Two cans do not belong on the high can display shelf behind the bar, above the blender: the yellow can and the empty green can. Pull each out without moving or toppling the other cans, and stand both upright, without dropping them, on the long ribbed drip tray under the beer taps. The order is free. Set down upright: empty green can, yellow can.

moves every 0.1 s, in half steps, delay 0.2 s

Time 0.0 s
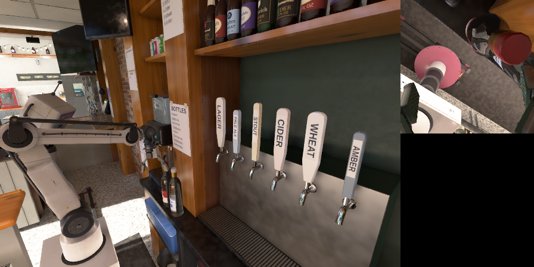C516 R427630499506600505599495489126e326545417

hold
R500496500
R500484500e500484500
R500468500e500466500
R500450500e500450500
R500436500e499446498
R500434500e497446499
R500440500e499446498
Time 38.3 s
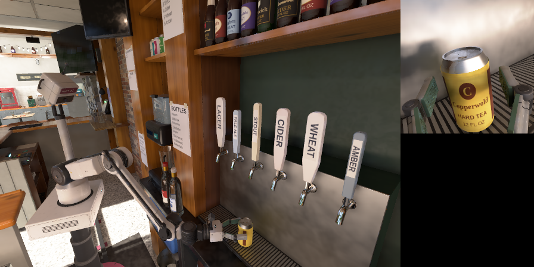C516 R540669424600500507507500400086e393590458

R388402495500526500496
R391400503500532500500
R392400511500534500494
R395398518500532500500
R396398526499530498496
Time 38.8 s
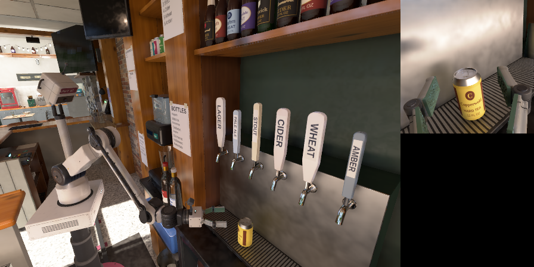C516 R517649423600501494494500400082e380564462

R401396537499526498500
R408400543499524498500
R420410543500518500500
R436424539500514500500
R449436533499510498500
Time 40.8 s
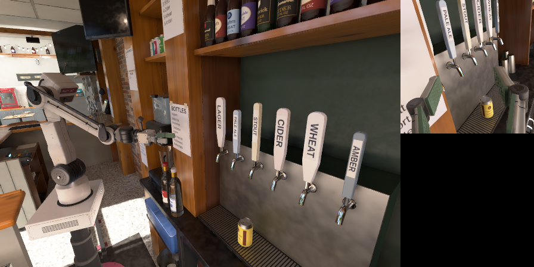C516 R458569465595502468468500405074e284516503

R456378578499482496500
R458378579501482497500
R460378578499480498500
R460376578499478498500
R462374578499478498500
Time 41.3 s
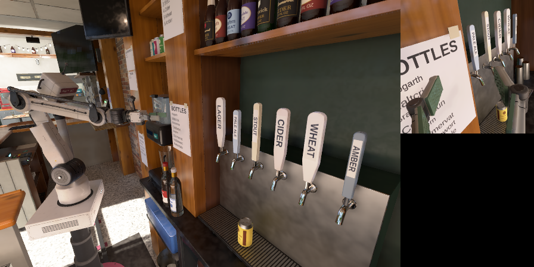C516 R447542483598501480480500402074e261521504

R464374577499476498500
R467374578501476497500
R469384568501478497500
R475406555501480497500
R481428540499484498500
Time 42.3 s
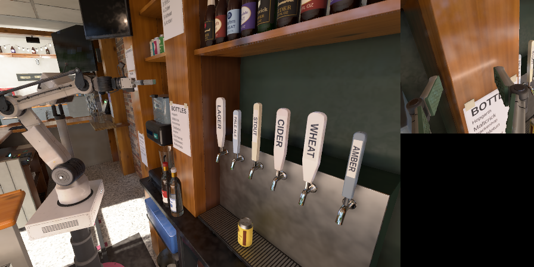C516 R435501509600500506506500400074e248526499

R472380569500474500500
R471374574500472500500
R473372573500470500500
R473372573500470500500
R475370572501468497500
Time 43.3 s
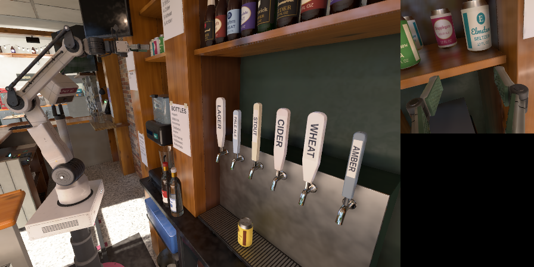C516 R425454535591501541541500409074e265520498

R574470561
R584488555
R574496544
R551500531
hold
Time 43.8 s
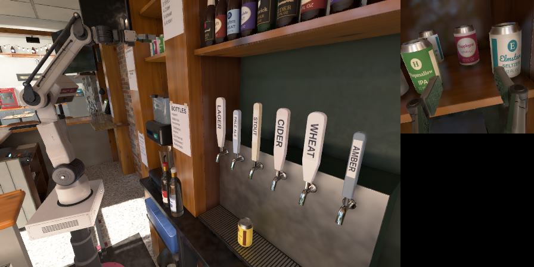C516 R434442548587501550550500413074e285516499

R511500506
hold
hold
R512498508501500497500
R526496516503500497500
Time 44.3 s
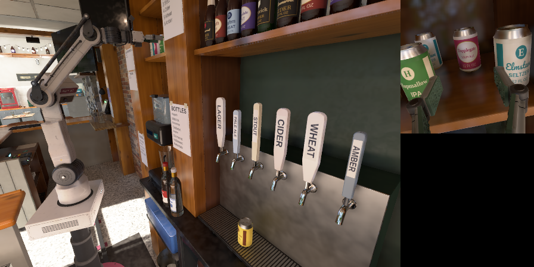C516 R440442552586500550550500414074e291515500

R547496531505500491500
R566496542506500489500
R578496551506500489500
R582496554506500489500
R578498551506500489500
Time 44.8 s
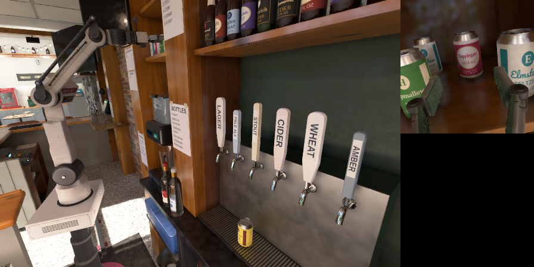C516 R445441555586497550550500414074e296515501

R567498544505500491500
R551498536503500492500
R538498526502500495500
R523500514
hold
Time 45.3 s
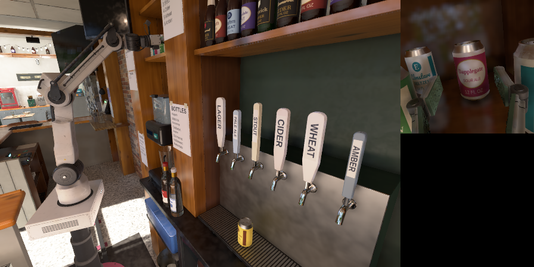C516 R461441566586488550550500414074e310516505

hold
hold
R511500506
R523500514
R539500523
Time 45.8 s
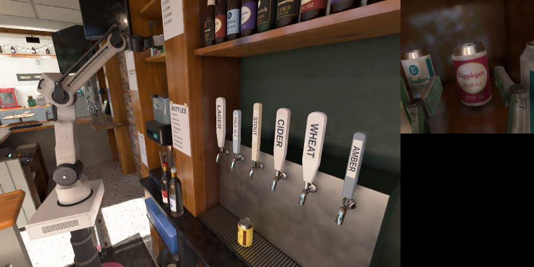C516 R464441568586487550550500414074e313516506

R551502525
R557502525
R559502524
R557500525
R551500525
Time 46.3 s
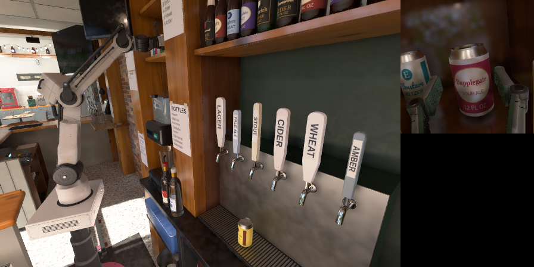C516 R472441572586487550550500414074e322518510

R539500521
R527500515502500499500
hold
R508500503
R503500501
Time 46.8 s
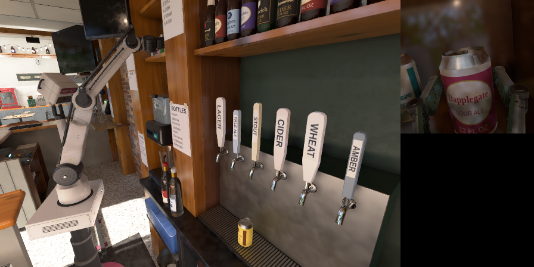C516 R481441576586487550550500414074e337523515

R500500500500500500485
R500500500
hold
hold
hold
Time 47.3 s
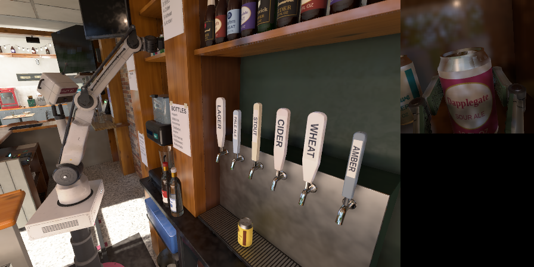C516 R482441577586487550550500414064e338524515

R498496501500500500493
R494494500500500500504
R484492502
R475492501
R467494503
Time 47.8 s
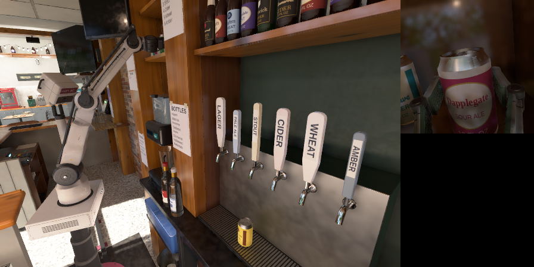C516 R482441577586487550550500414064e338524516

R467498503
R473502502
R483506500
R491506499
hold
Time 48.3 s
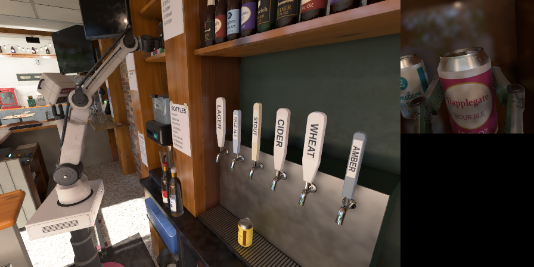C516 R477440578586487550550500414064e331521514

hold
hold
hold
R500500500500500500510
hold
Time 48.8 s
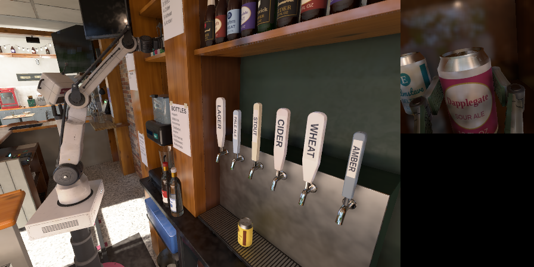C516 R475441578586487550550500414064e328520513

hold
hold
R499500498
R491500493
R478500483
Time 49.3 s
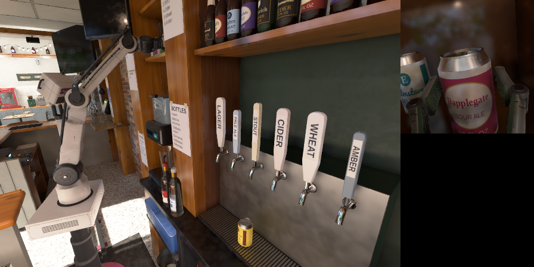C516 R475441578586487550550500414074e328520513

R461500466
R444500451
R429500440497498503500
R417500438496498506500
R413502438495498509500
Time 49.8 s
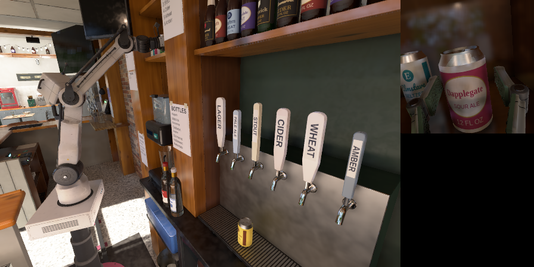C516 R470441573586487550550500414074e320518509

R411504443494496511500
R410504448494496511500
R412504458494494511500
R408504481494494511500
R408504507493492509500
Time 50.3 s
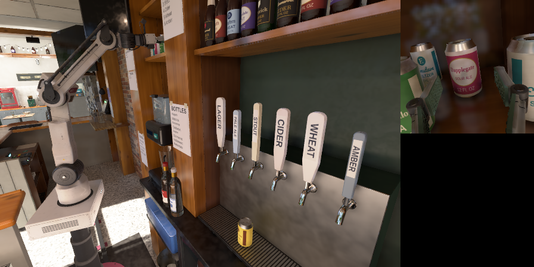C516 R453441560585493552552500415074e302515503

R410504534
R417502550498494505500
R431502558499494503500
R443502557
R458502547
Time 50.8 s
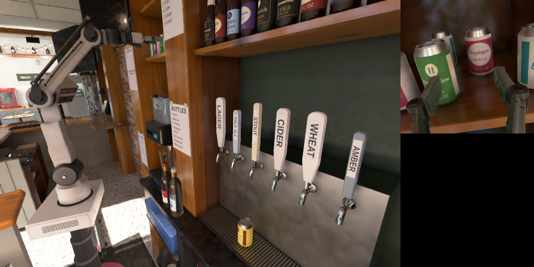C516 R436442560583499555555500417074e289515499

R468500534
R480500521
hold
R499500503
hold
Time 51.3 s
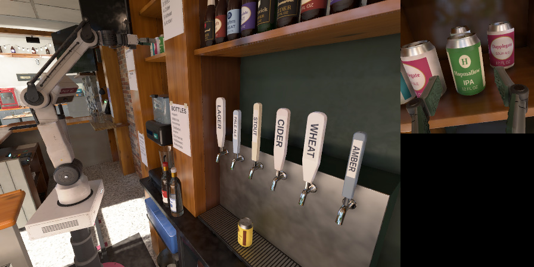C516 R425442571582500557557500418074e285516496

hold
R512500508
R526500517
R548500533
R565502543
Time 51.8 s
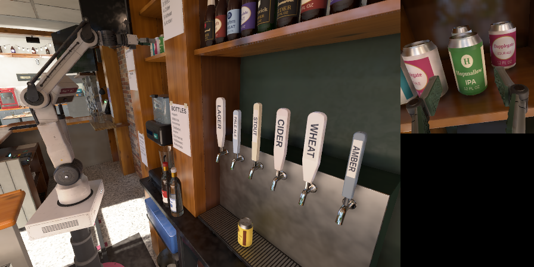C516 R425442571582500557557500418074e285516496

R568502546
R565502545
R559500539
R551500536
R542500529
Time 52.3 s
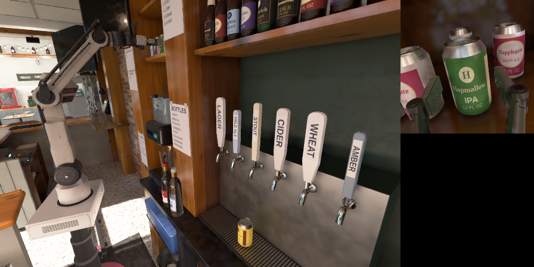C516 R435442578582500557557500418074e297515502

R530500520
R515500511
R507500506
hold
R500500500500500500488
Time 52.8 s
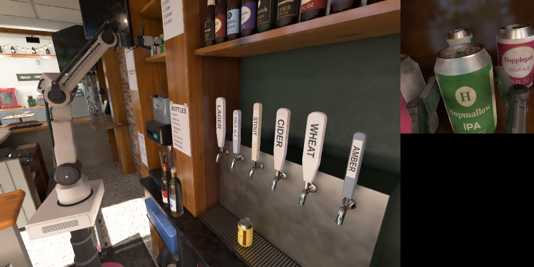C516 R445442585582500557557500418074e306516506

hold
hold
hold
R500498500
R500494500
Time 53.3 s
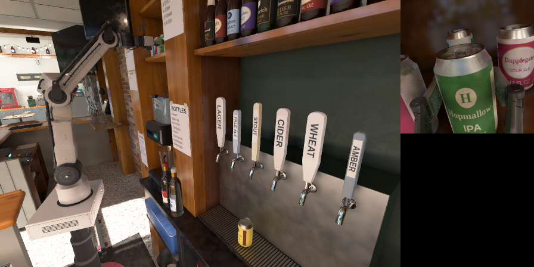C516 R445442585582500557557500418063e307516506

R500488500
R497486499
R497488497
R497492497
hold
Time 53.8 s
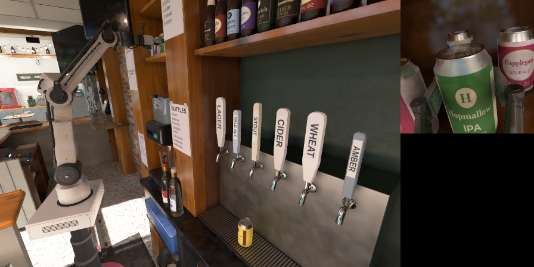C516 R445441585582500557557500418063e308516507

hold
hold
R486500493
R471498481
R447498463
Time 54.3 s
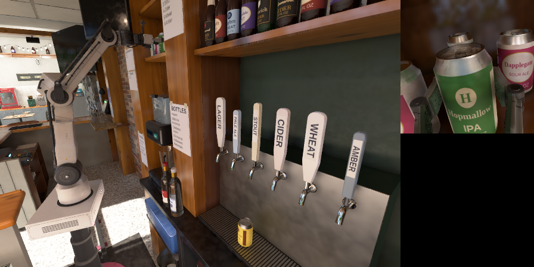C516 R444440585582500557557500418063e309516507

R425498448
R407498434
R393498426
R386498420
R386500420
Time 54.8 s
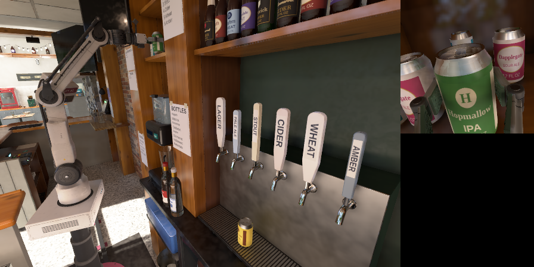C516 R434440577582500557557500418063e296515501

R406510426500504500500
R431526431500508500500
R471554432500518500500
R502580430500528500500
R523600428499536503500
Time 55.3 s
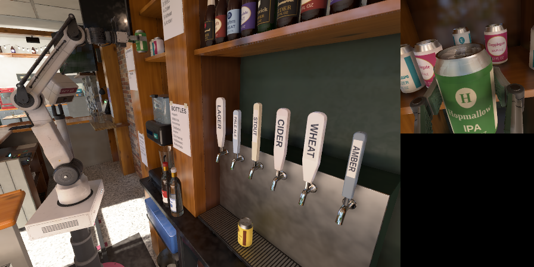C516 R412441561583500556556500417063e274518492

R531608427498538501500
R530594436500532500500
R525576445500526500500
R522562452500520500500
R521556455498518501500
